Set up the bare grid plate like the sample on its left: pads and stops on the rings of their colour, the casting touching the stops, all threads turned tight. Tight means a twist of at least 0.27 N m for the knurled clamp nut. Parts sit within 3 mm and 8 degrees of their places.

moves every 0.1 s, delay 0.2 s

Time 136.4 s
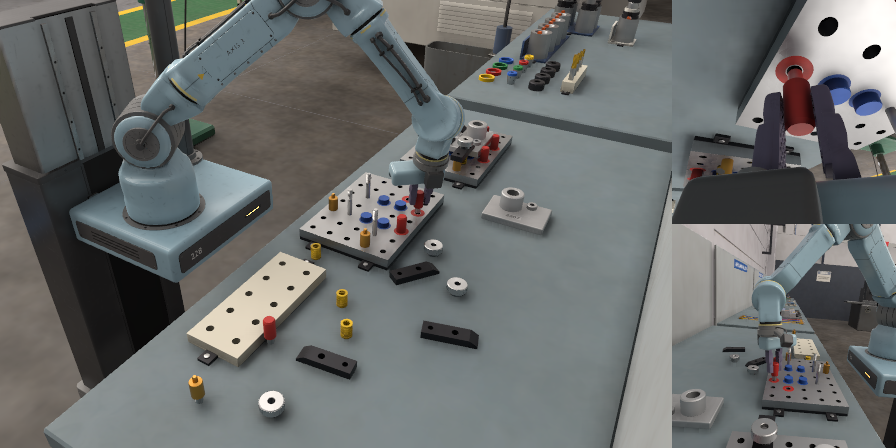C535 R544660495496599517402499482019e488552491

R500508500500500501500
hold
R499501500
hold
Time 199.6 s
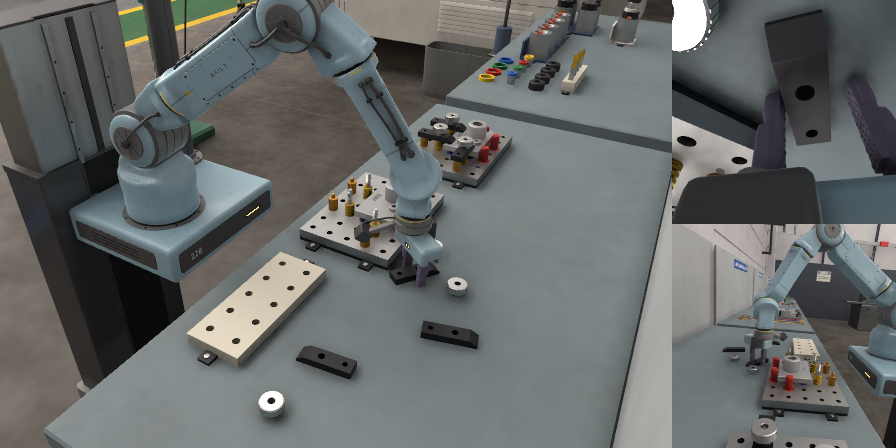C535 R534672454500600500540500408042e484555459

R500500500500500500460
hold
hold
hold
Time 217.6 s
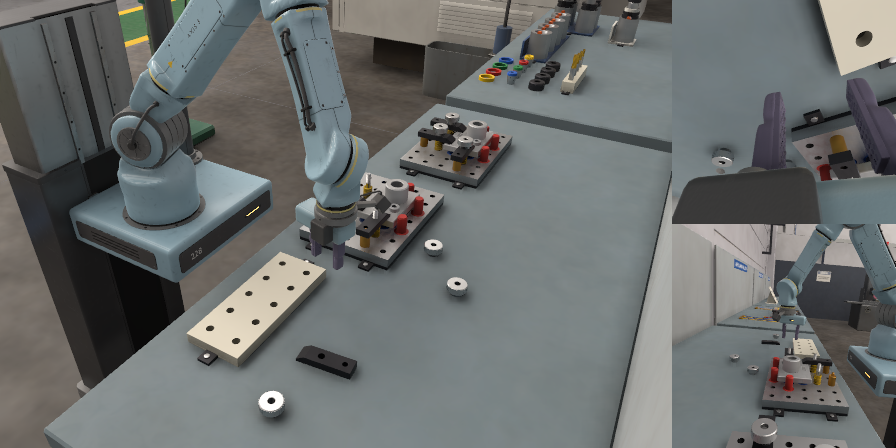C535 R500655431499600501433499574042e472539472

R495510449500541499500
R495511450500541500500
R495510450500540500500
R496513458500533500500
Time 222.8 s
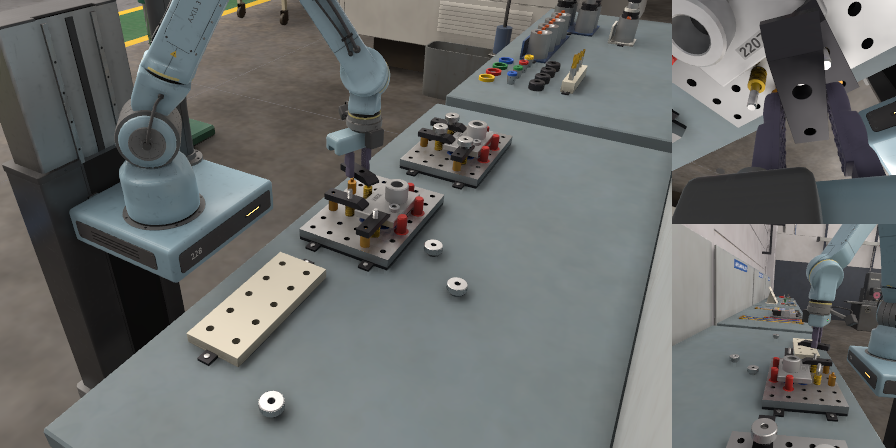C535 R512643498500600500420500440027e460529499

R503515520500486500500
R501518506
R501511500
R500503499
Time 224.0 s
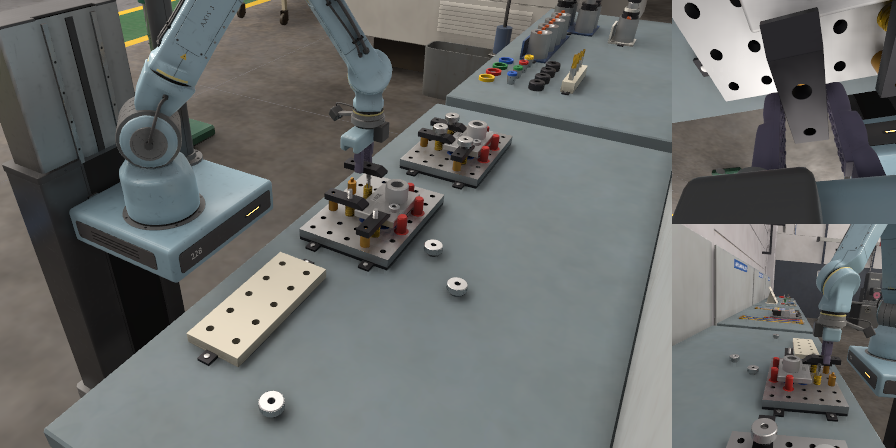C535 R515649514500600500449500414027e465533504

R500506500
R500508500
R500509500
R500509500
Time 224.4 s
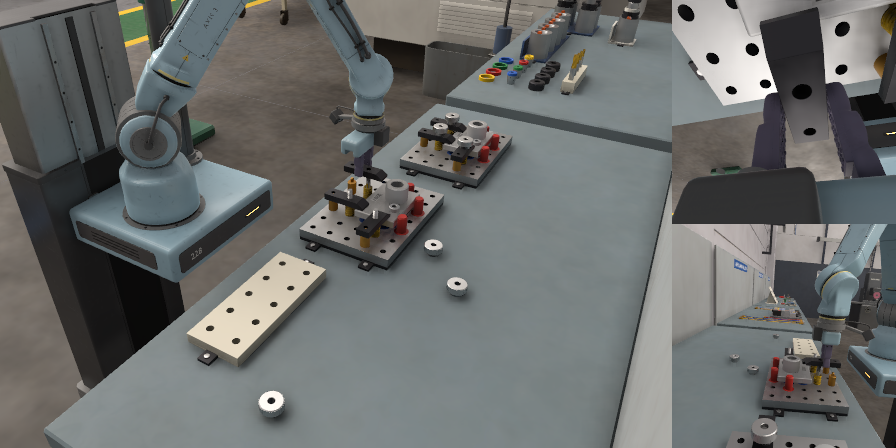C535 R515651514498600500449500414027e467534504

R500508500
R500507500
R500507500
R500507500
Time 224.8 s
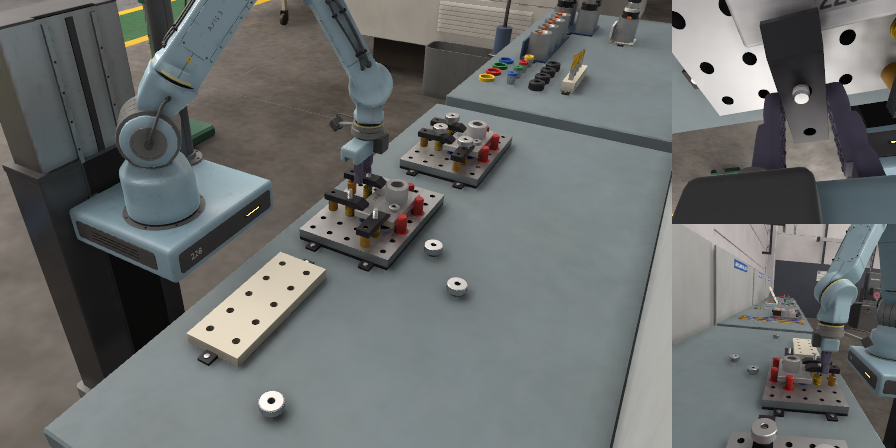C535 R515655514498600500449500414027e469537505

R500506500
hold
hold
R500501500500500500522
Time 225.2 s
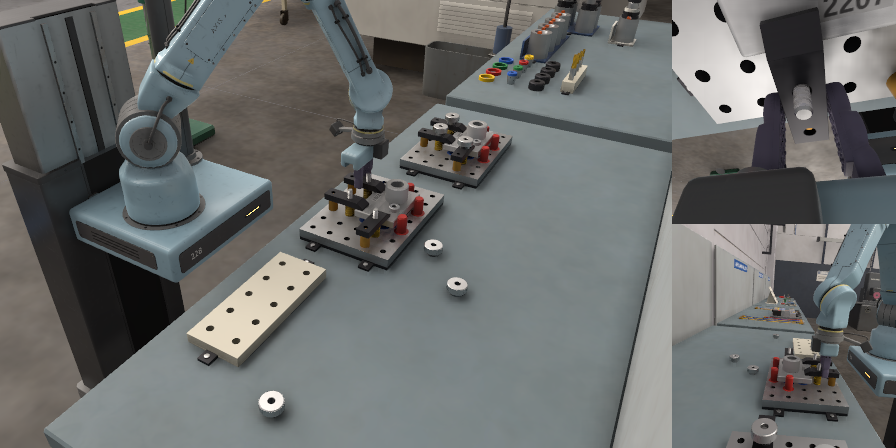C535 R515658514498600500449499414028e472538505

hold
hold
hold
hold
hold
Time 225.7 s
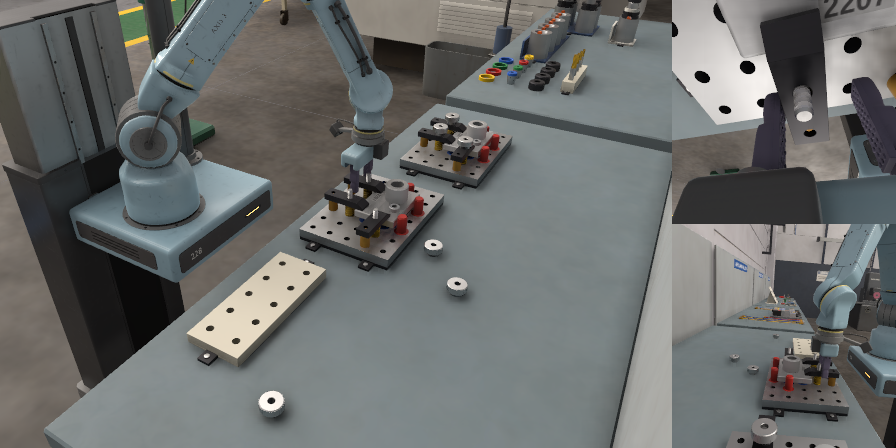C535 R515658514498600500449499414045e472538505

R500494500
R500483501
R500469501
R500456500
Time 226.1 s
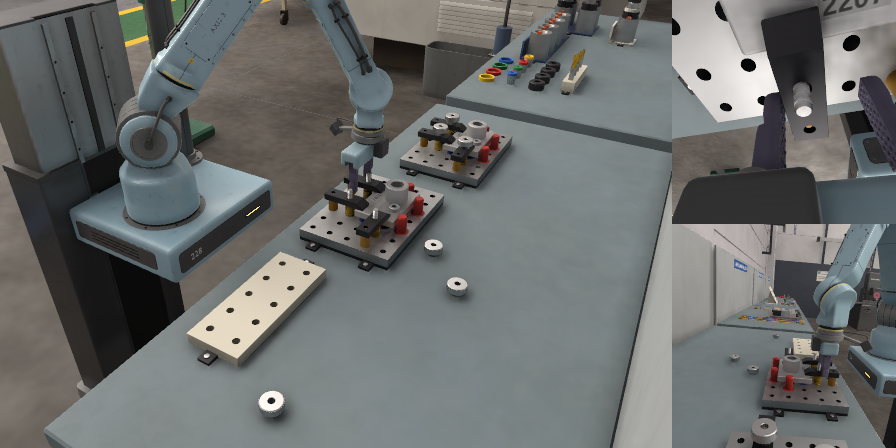C535 R515656514498600500449499414050e471538505

R503455494500494500500
R508464485499482500500
R515482474499470500500
R520501467500462499500
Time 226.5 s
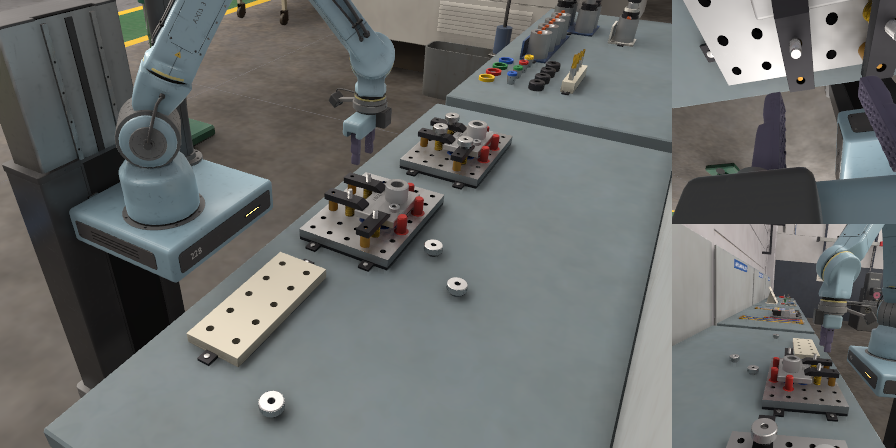C535 R515641513499600500452500412050e460530502

R522513462500457499500
R523516460500454499500
R523516460500454499500
R522516460499454499500
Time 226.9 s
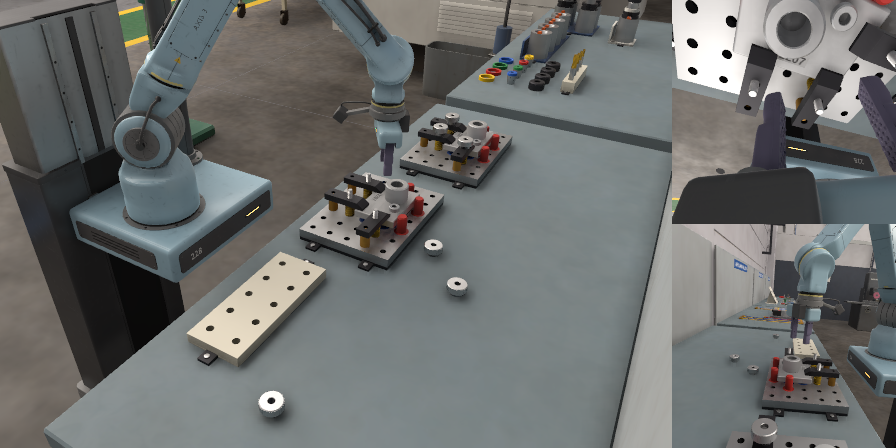C535 R525640498499600499514499401050e464532492

R522517460499454500500
R522518460500454500500
R521524463500458500500
R516532471500466500500
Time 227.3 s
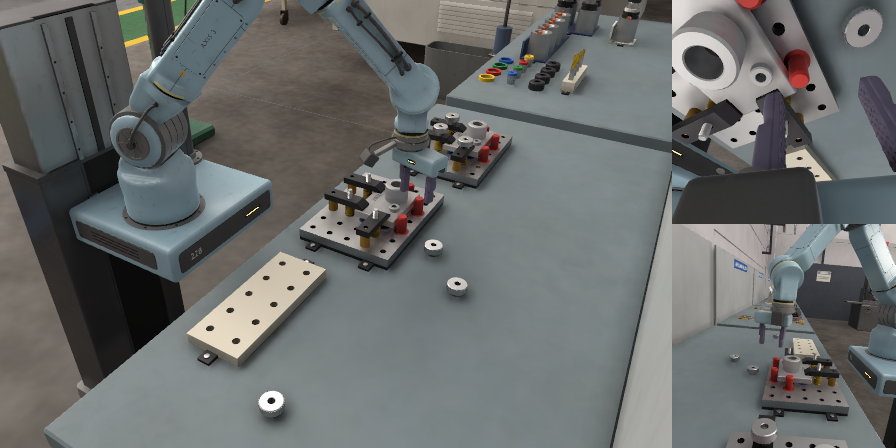C535 R535647480500600500575500433050e473539477

R511535482500478500500
R506531491500489499500
R502522497500496499500
R500510499
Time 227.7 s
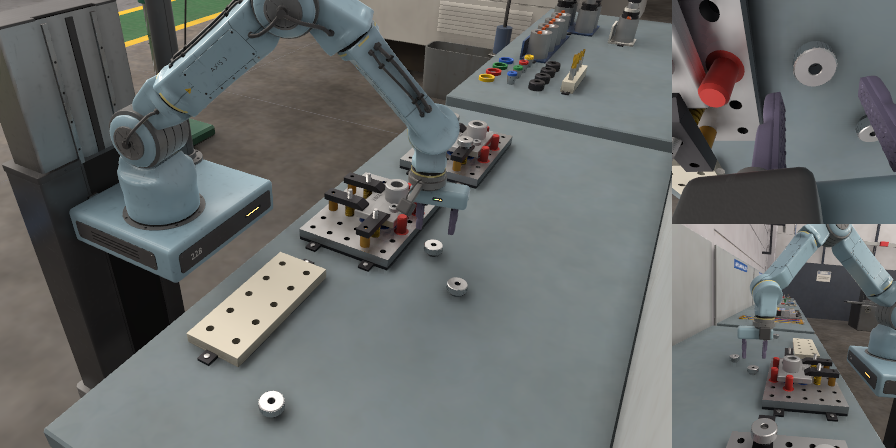C535 R541660470500600500596500472050e482551464

hold
hold
hold
R500504500499500500500
R500508500
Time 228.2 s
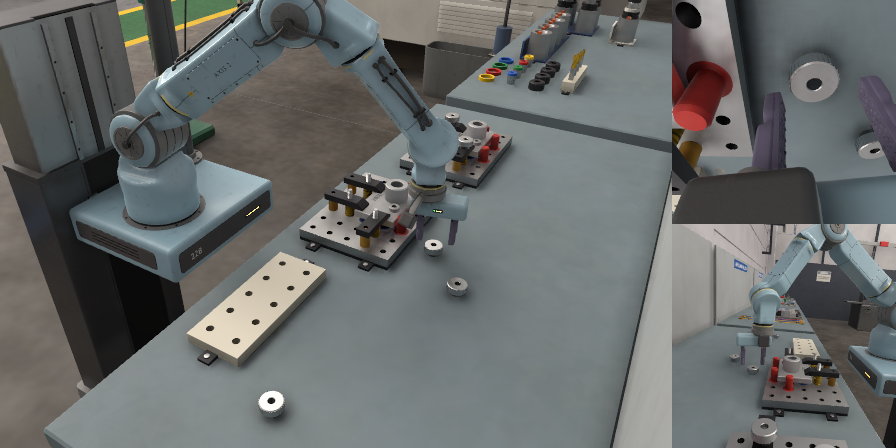C535 R542664469500600500596500474050e485554462

R501511500
R501511500
R502509500
R502507500
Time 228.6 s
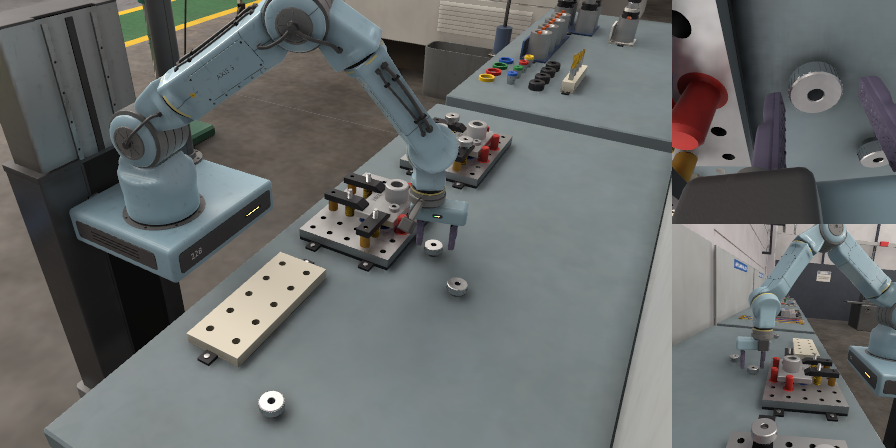C535 R542668469500600500596500474050e486556463

hold
hold
hold
hold
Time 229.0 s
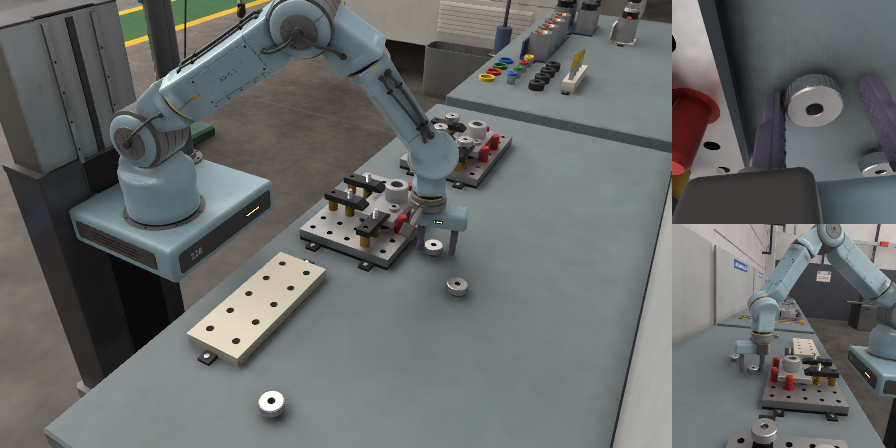C535 R542670469500600500596500474050e488558463

R500500500500500500460
R500500500500500500460
R500500499500500500460
R500500500500500500460
R500500500
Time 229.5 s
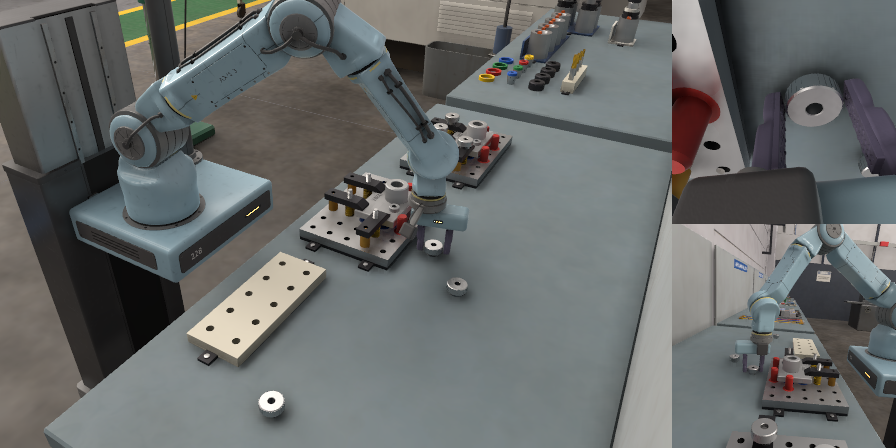C535 R542670469500600499596500474036e488558463

hold
R500497500
R500484500
R499468500
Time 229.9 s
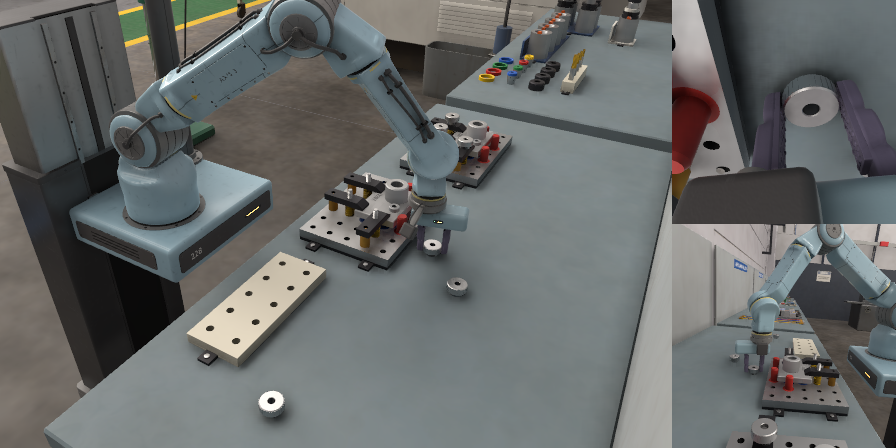C535 R542670469500600499596500474035e488558463

R497456503500497500500
R495452508500491500500
R487459518500478501500
R479467529500465501500
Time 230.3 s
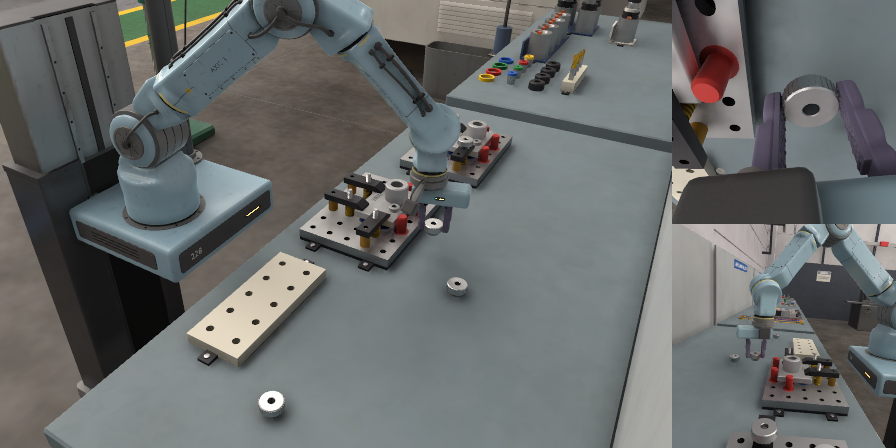C535 R542656470500600499597500477035e482551463

R475477535500458500500
R473482537500455500500
R472484537500454501500
R472484538500453501500
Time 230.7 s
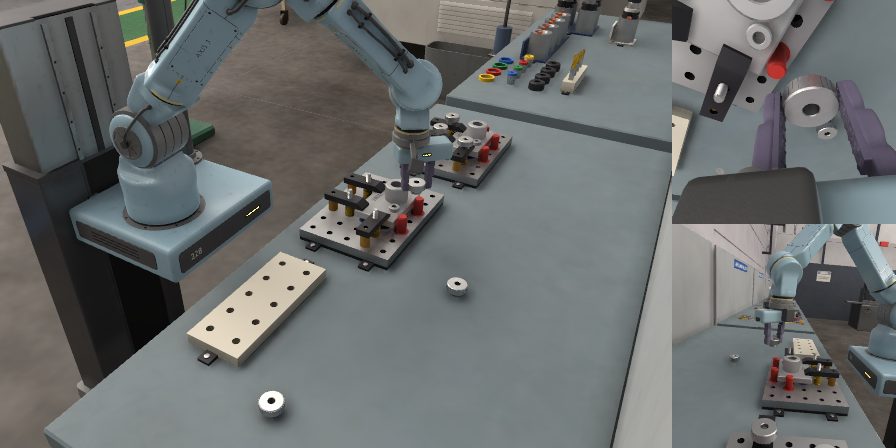C535 R532642482500600500595500531035e471540466

R472484538500453500500
R473487536500455500500
R480504527500467501500
R488522518501479501500
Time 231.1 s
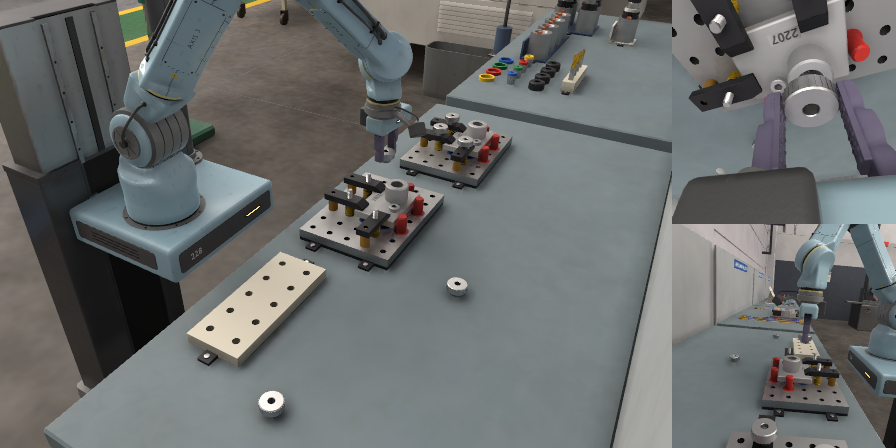C535 R520635499500600499552500585035e463534468

R495530509501490500500
R498526503500497500500
R500516500
R501507499
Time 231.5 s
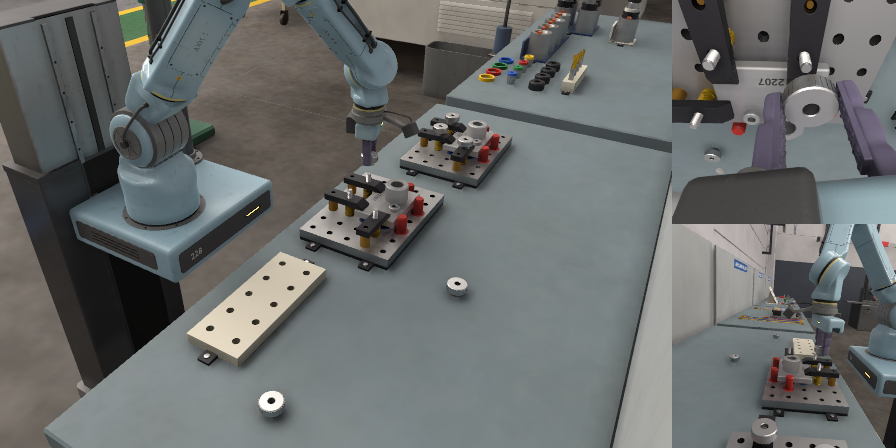C535 R514644505500600500527500596035e466535469

hold
hold
hold
R499501502501500499500
R499504503
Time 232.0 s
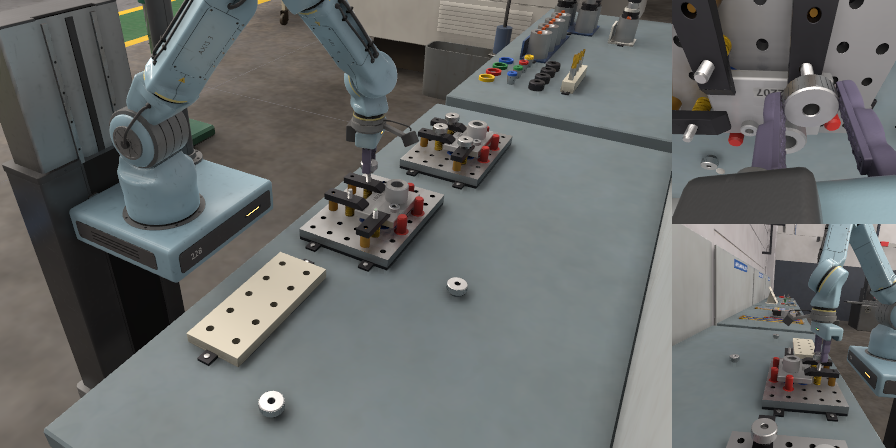C535 R515647505499600500527501596035e469538469

R500505502
R500505500
R500505500
R500507500
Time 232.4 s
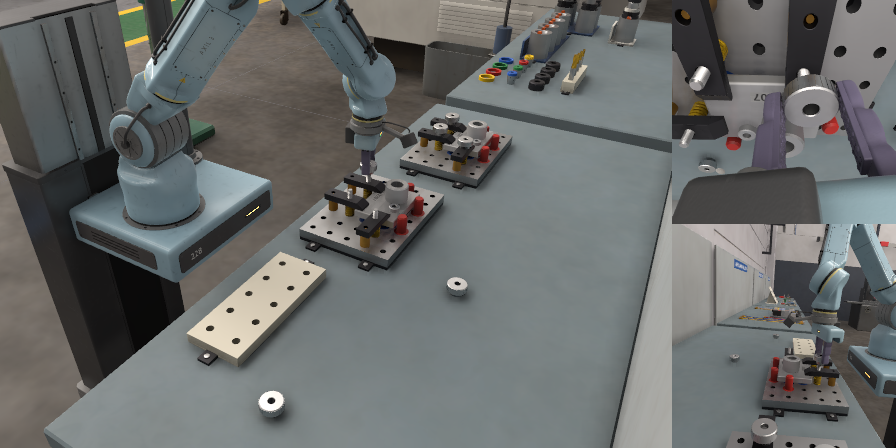C535 R514648506500600500527500596035e470538470

R500508501
R500506501
R499504501
hold
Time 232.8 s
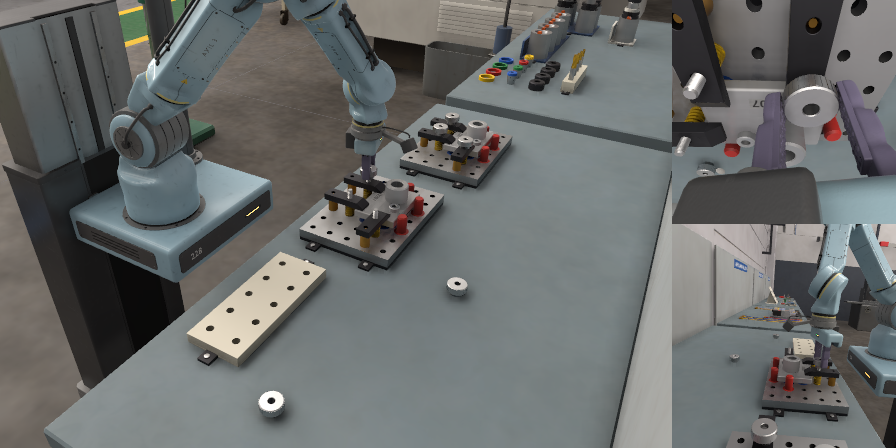C535 R515651505500600500527500596035e472539470

hold
R498502502500511500500
R496501502500525500500
R495501504501538500500
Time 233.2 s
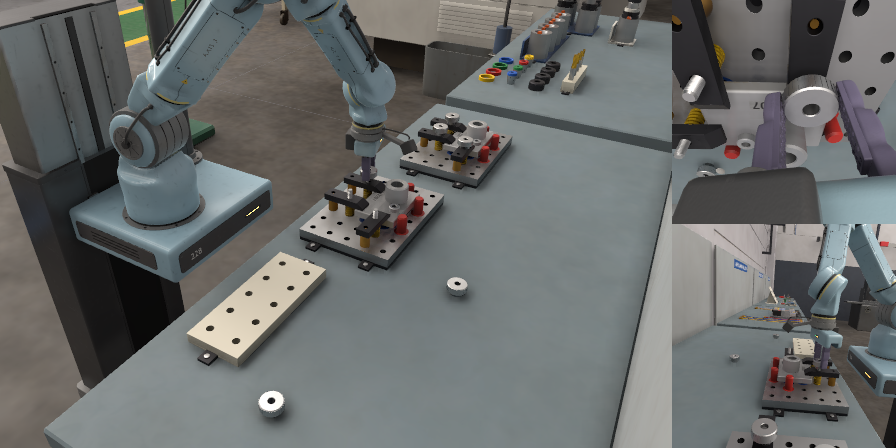C535 R515652505500600500529500596035e472540470

R494501506501549500500
R495501508501554500500
R497501509501556500500
R498501509501556500500
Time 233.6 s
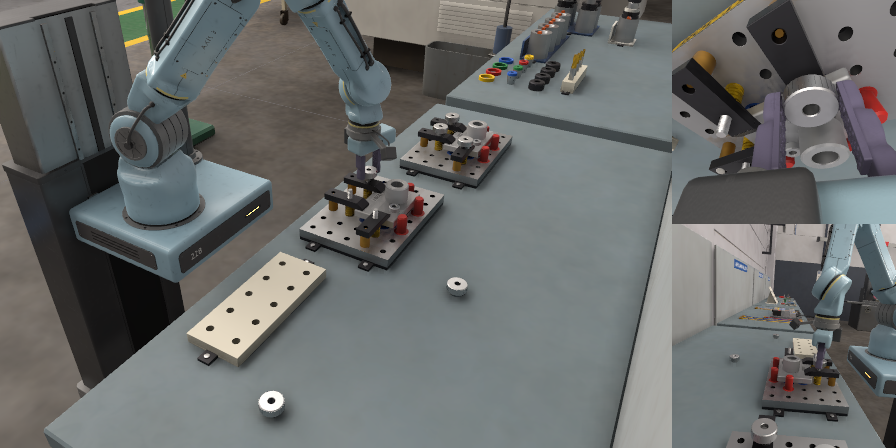C535 R512652507500600500579500561035e470537476

R500501510502556500500
R502501509502556500500
R504501509501557500500
R506501508501557500500
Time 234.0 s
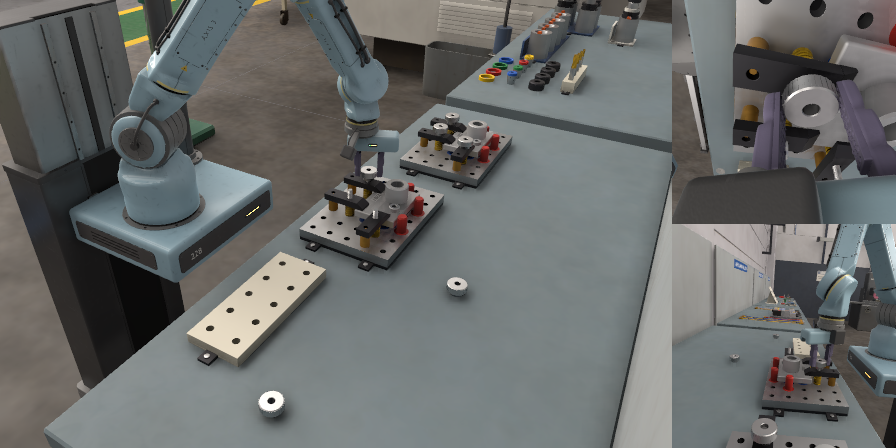C535 R512652510500600500598500480035e469535486

R507501507501557500500
R508501505501556500500
R509501503501557500500
R509501501502557500500
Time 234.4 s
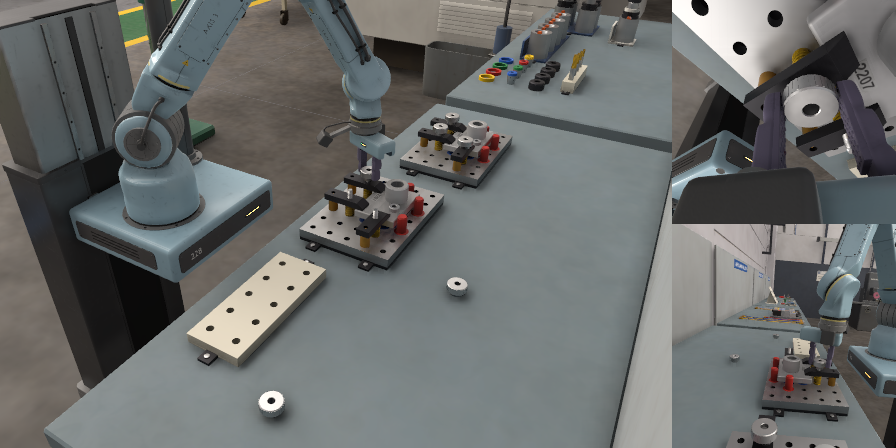C535 R514652513500600500550500413035e468534496

R509501500502557500500e501504521
R508501498502557500500
R508501496502557500500
R506501495502557500500
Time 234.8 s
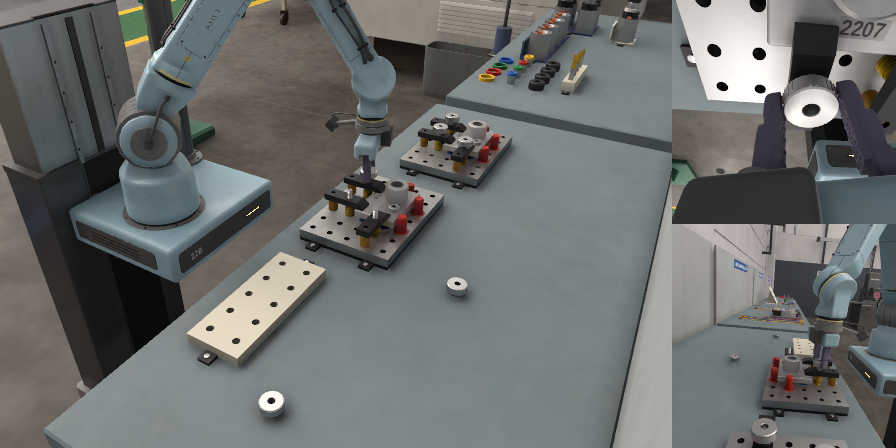C535 R517652514500600500477500403035e468536505

R505501493501557500500
R503501493501557500500
R501501492501557500500
R499501492501557500500
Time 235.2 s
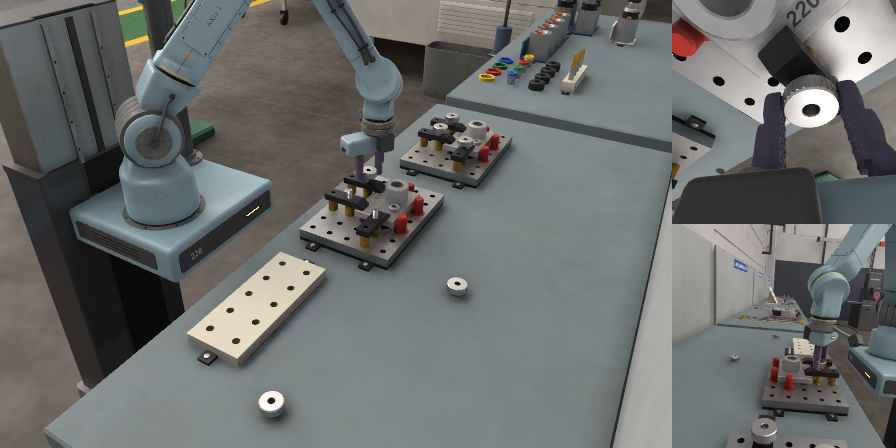C535 R520652511500600500407500463035e468537513

R498501492501557500500
R496502493501557500500
R494502494501557500500
R493502496501556500500
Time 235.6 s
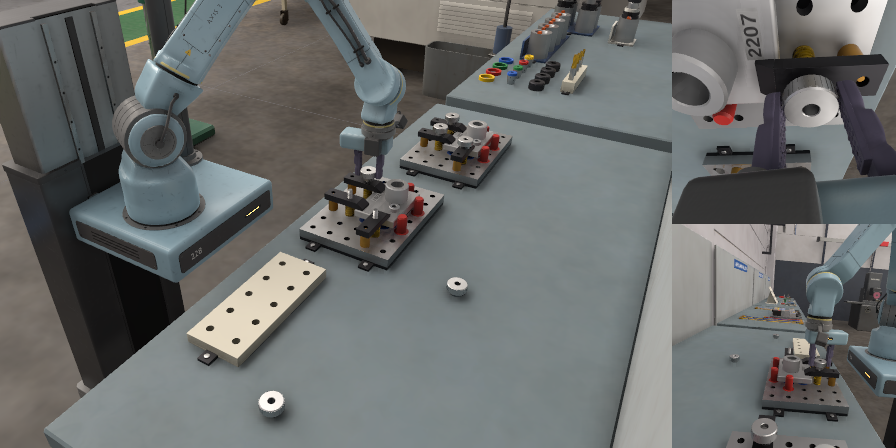C535 R520652507500600500411500545035e468540520

R492502497501557500500
R491502499501557501500
R491502501501556501500
R492502502501545500500
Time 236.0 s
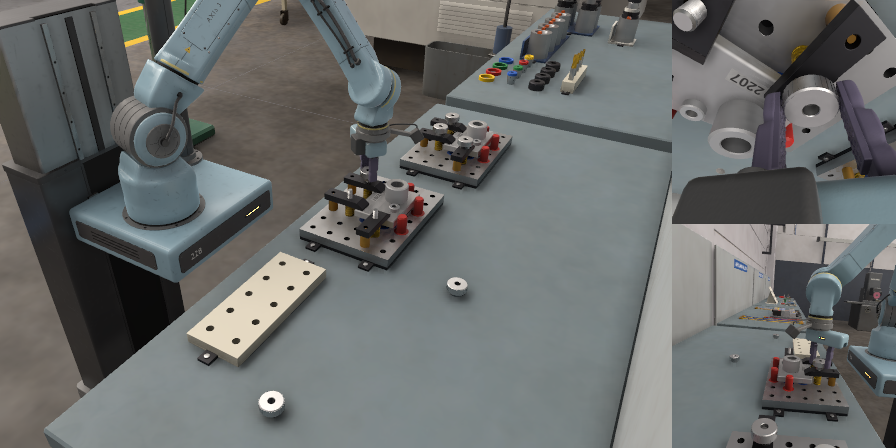C535 R517652505501600500476500597035e466542529

R494502502501533500500
R497502502501519501500
hold
R499502501500501500500
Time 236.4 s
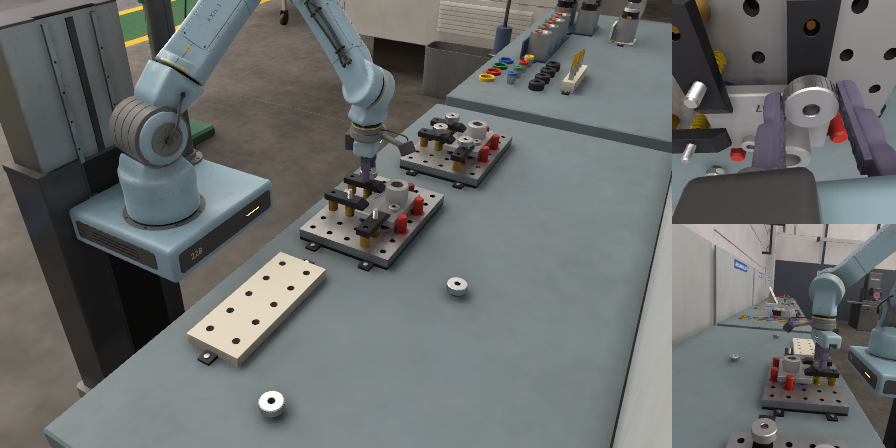C535 R514652505501600500536500593035e464547539

hold
hold
R499502501500500500513
hold
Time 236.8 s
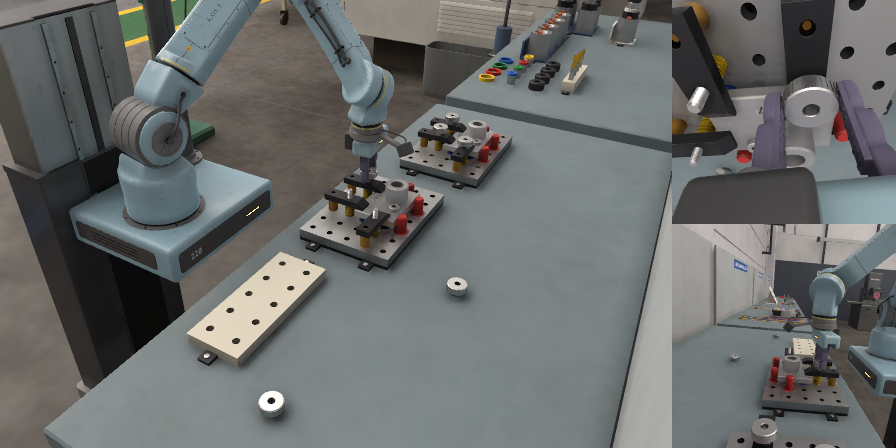C535 R514652505501600500538500592035e464547540

hold
hold
R501500501501498500500
R502499497501489500500
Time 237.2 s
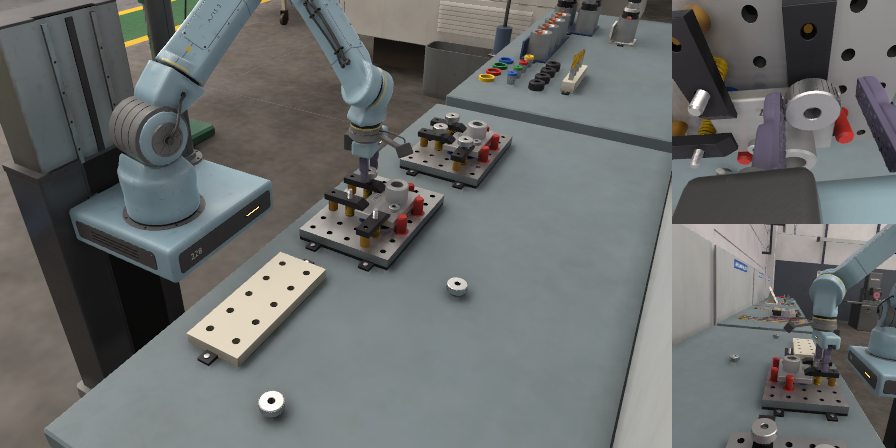C535 R514652505501600500538500592048e464548540

R504498494500477500500
R507498494499462500500
R510499498499451500500
R511500501500446500500
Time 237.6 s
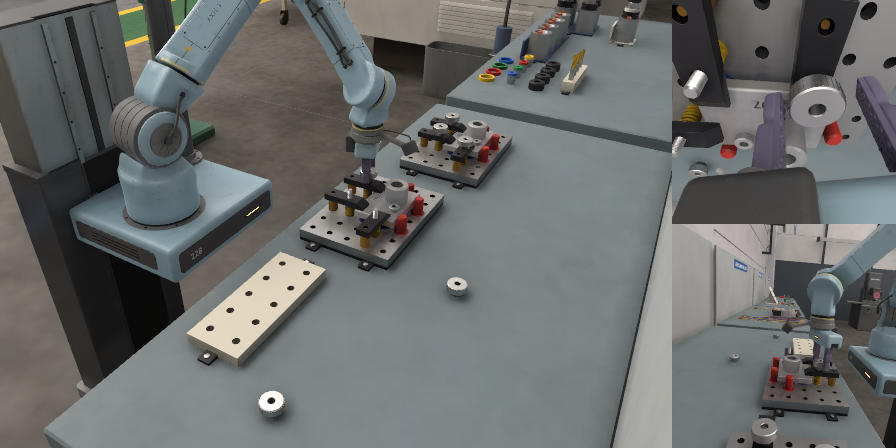C535 R515652504500600500514500599048e465546537

R511500504500444500500
R510500506500444500500
R508499508500444499500
R506500509500445499500
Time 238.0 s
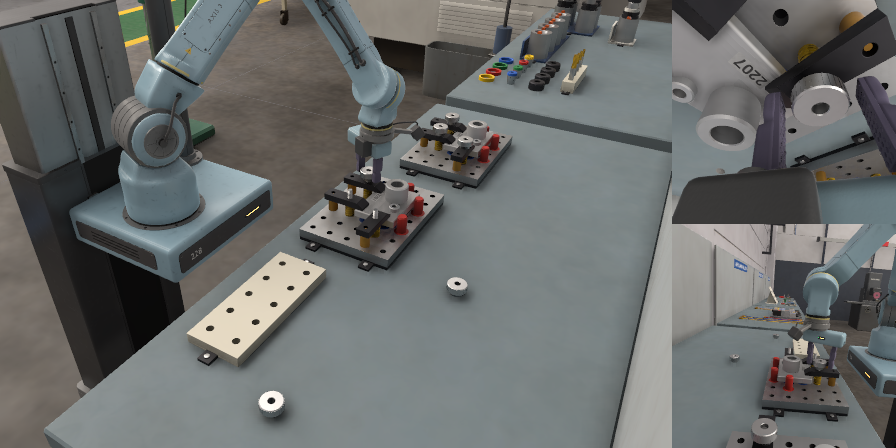C535 R520652505500600500436500577048e467542526

R504500511499445500500
R502500512499444500500
R499500511500445500500
R496499510500445500500
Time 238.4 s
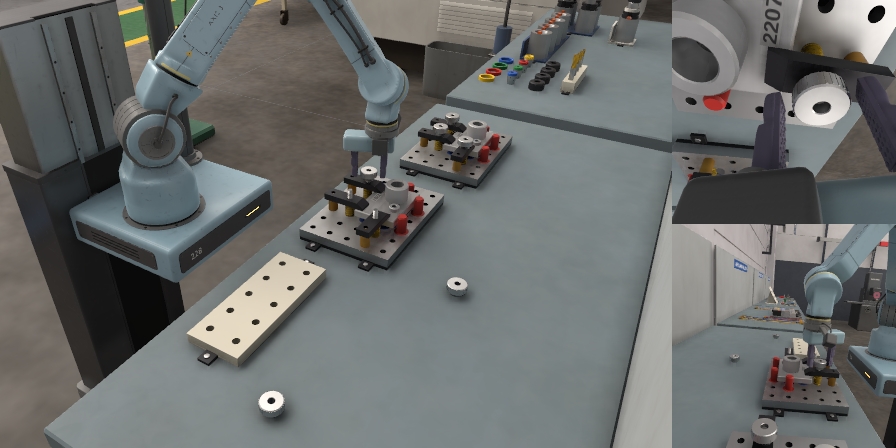C535 R522652509500600500401500514048e469539518

R494500510499445500500
R492500509499444499500
R491500507500445500500
R490500504499445500500
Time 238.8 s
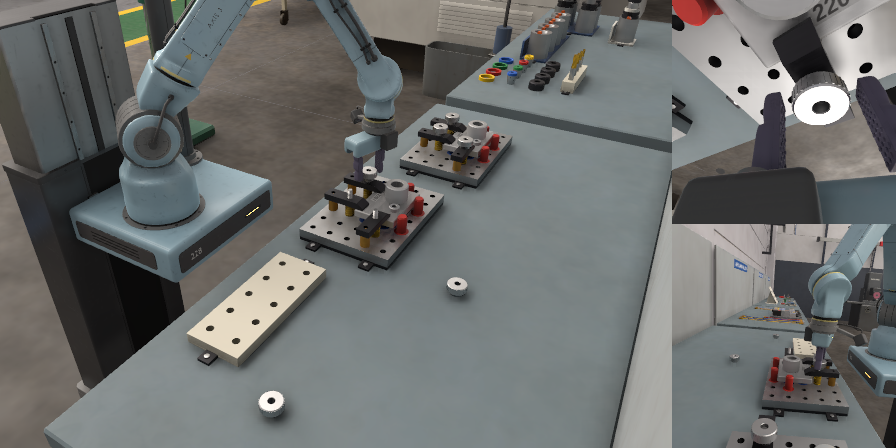C535 R520652514500600500432500427048e469537511

R489501502499444500500
R488500500500444500500
R489500498500444500500
R490500495499445499500
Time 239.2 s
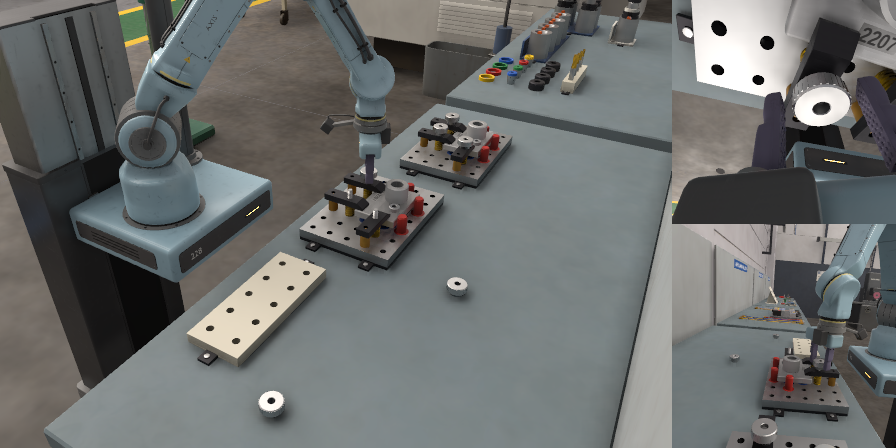C535 R515652515500600500510500401048e468535503

R491500493499444499500
R492500491500444500500
R494500490500444500500
R497500489499445500500
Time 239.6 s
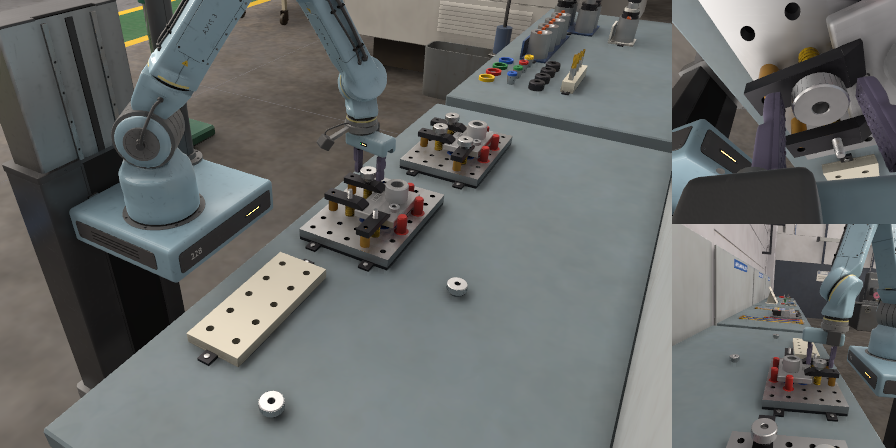C535 R512652513501600500575499434048e468534494

R499500489499444500500
R502501489499445500500
R504501489500445500500
R506500490500445500500
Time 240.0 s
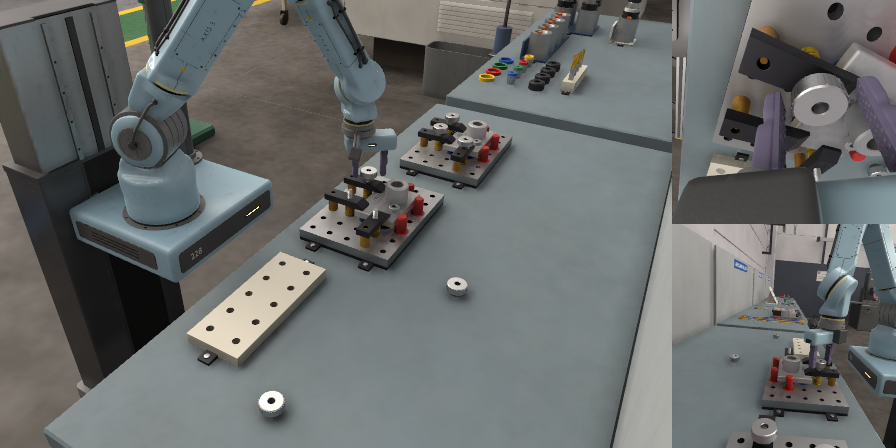C535 R510652509500600500599500513048e468535483

R508500491500446500500
R509500494499447500500
R510500496499447500500e507510483
R509500500500454500500e506509487
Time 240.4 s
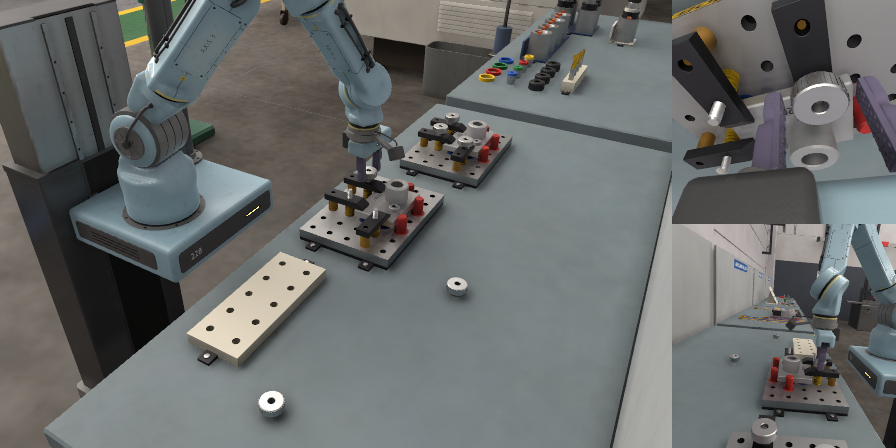C535 R513652504500600500548500588048e471538472

R507500503500465500500
R503501503500479500500
R501500501500492500500
hold
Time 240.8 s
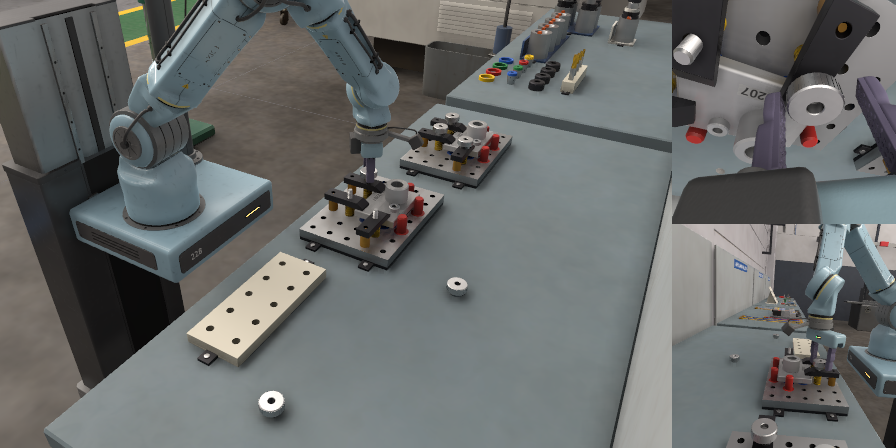C535 R517652505500600500488500599048e473542466

hold
R500500501500501500460
R500500501500501500460
R500500500500500500460
R500500499500500500461
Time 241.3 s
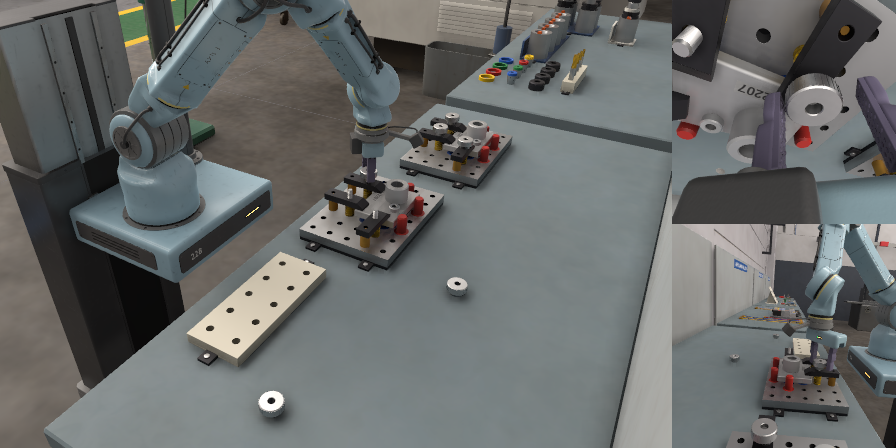C535 R517652505500600500485500599048e474542466

R500500499
hold
hold
R499500499500509500500
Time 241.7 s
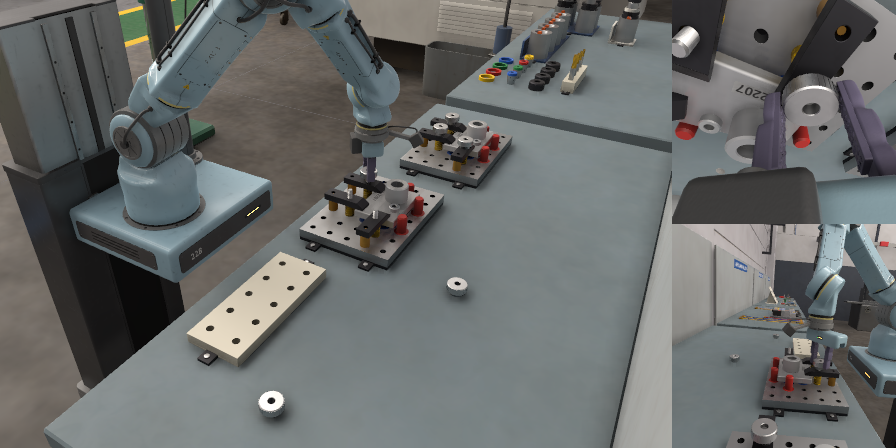C535 R517652505500600500485500599035e474542466

R497500500500521500500
R495500502500535500500
R493500503500547500500
R493500505501552500500
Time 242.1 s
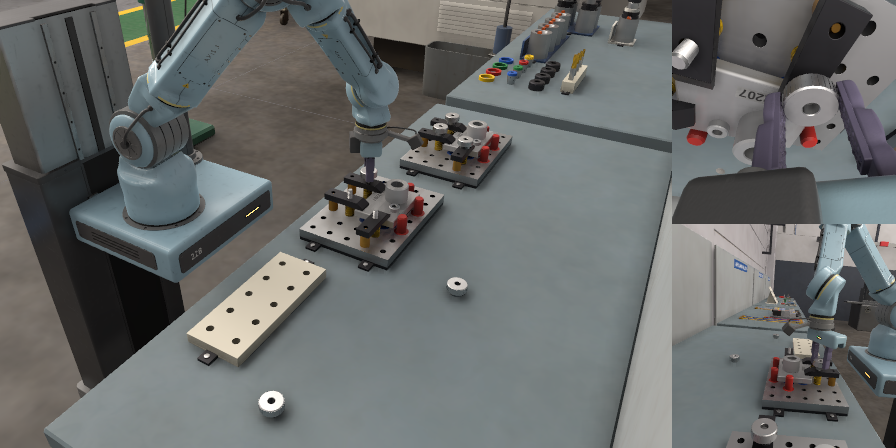C535 R516652505500600500500500600035e473541467

R494500506501553500500
R496500508501553500500
R497500509501554500500
R499500510501555500500
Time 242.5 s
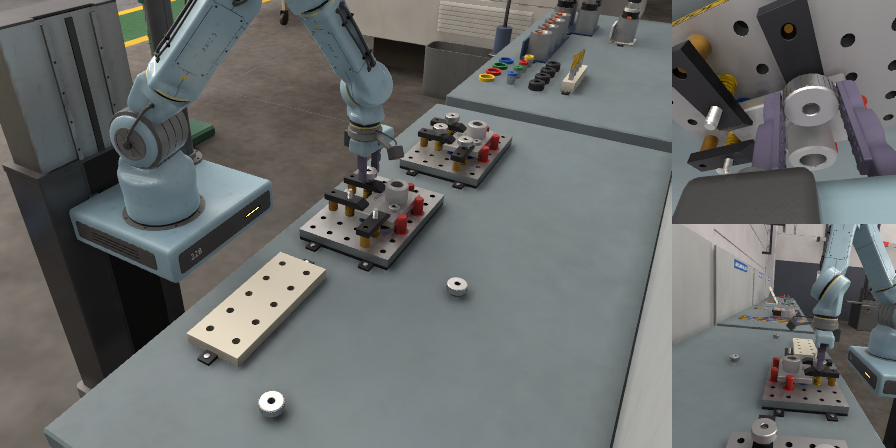C535 R513652506500600499569500573035e471537476

R501500511501556499500
R503500511501556499500
R505500510501556499500
R507500509501556499500
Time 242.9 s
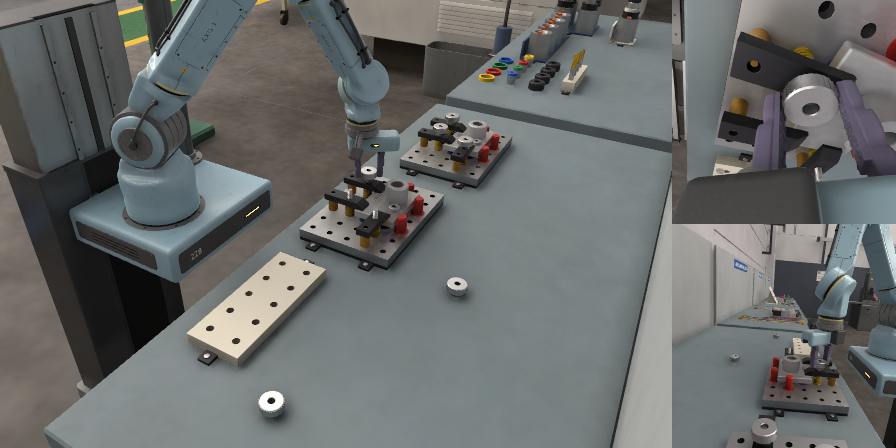C535 R512652509500600499600500497035e469535486

R509500508501555499500
R511500506501555499500
R512500505501556499500
R512500502501555499500
